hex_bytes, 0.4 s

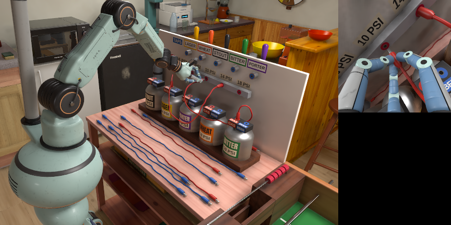R 170 562 1418, 75 56 35, -27 75 -60, 9, tips 0 -10 144, 14 4 146, -12 4 145. Base. Camera 844, 1 47 88, 100 -3 0

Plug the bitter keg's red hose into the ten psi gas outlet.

7FF7B184278879D7B5FFF8007E581080A81480E7EE80E804800800800
